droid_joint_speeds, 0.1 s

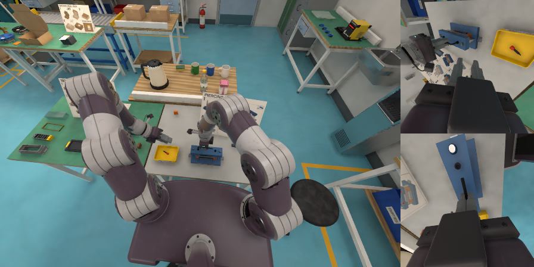R joints -32 41 32 84 -1 24 126, 401 22 148, -2 -2 -100, -100 7 1, 5. L joints 31 33 24 108 54 47 93, 379 227 237, 10 -63 -77, 16 78 -61, 24. Torso joints 851. Base. Camera 13 10 913, 54 5 -84, 10 -99 0

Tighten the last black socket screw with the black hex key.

[0.00, 0.01, 0.00, -0.01, 0.00, 0.01, 0.00, 1.00, 0.00, 0.01, 0.00, -0.01, -0.01, 0.00, 0.00, 0.75, 0.000, 0.000, 0.000, 0.00]
